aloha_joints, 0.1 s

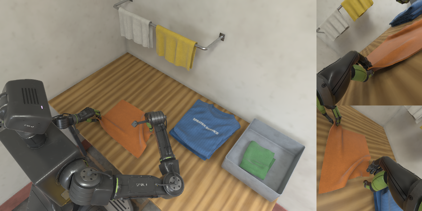R joints 59 40 -60 104 70 -69 -1, 483 -93 933, -2 -3 -100, 55 84 -4, 29, tips 15 26 124, 21 69 125, 4 70 125, -12 71 122, -28 73 110. L joints -32 48 -12 131 -25 -32 63, 364 243 833, 49 -8 -87, -86 12 -50, 0, tips 18 -42 123, 21 -58 126, 5 -56 125, -12 -51 122, -27 -53 109. Torso joints 435. Base. Camera 4 -577 1924, 48 43 -76, 66 -75 0
[-0.559, 0.830, -0.211, 2.294, -0.438, -0.558, 1.101, 0.00, 0.018, -0.042, 0.123, 0.021, -0.058, 0.126, 0.005, -0.056, 0.125, -0.012, -0.051, 0.122, -0.027, -0.053, 0.109, 1.034, 0.693, -1.053, 1.816, 1.215, -1.198, -0.024, 0.30, 0.015, 0.026, 0.124, 0.021, 0.069, 0.125, 0.004, 0.070, 0.125, -0.012, 0.071, 0.122, -0.028, 0.073, 0.110, 0.435, 0.000, 0.000, 0.000]

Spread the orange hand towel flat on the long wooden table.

[-0.558, 0.831, -0.211, 2.294, -0.438, -0.559, 1.101, 0.01, 0.017, -0.057, 0.117, 0.020, -0.047, 0.121, 0.005, -0.052, 0.123, -0.012, -0.051, 0.122, -0.027, -0.053, 0.109, 1.047, 0.615, -1.085, 1.698, 1.207, -1.199, -0.088, 0.22, 0.016, 0.030, 0.123, 0.021, 0.066, 0.125, 0.004, 0.067, 0.125, -0.012, 0.067, 0.122, -0.028, 0.070, 0.110, 0.435, 0.000, 0.000, 0.000]
